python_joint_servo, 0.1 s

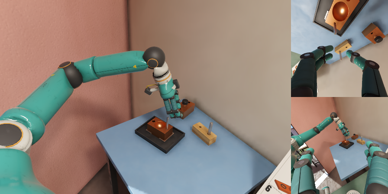R joints 33 49 32 137 112 -64 86, 392 -168 273, 35 93 -9, 90 -36 -26, 126, tips 0 -75 146, 12 74 147, -12 74 147. L joints 98 72 -50 94 -93 81 87, 625 232 153, 35 -21 -91, 71 69 12, 33, tips 0 26 146, 12 -23 146, -12 -25 146. Torso joints 379. Base. Camera 161 -228 656, 47 68 -57, 82 -57 0
right.servo_j([0.573, 0.856, 0.557, 2.398, 1.947, -1.118, 1.497])
right.gripper.move(0.126)
right.move_thumb(0.000, -0.075, 0.146)
right.move_index(0.012, 0.074, 0.147)
right.move_middle(-0.012, 0.074, 0.147)
left.servo_j([1.710, 1.259, -0.879, 1.633, -1.626, 1.420, 1.521])
left.gripper.move(0.033)
left.move_thumb(0.000, 0.026, 0.146)
left.move_index(0.012, -0.023, 0.146)
left.move_middle(-0.012, -0.025, 0.146)
torso.move(0.379)
base.move(0.000, 0.000, 0.000)

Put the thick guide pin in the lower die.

right.servo_j([0.573, 0.856, 0.557, 2.398, 1.947, -1.119, 1.497])
left.servo_j([1.794, 1.103, -0.922, 1.455, -1.702, 1.444, 1.555])
left.gripper.move(0.034)
left.move_thumb(0.000, 0.027, 0.146)
left.move_index(0.012, -0.024, 0.146)
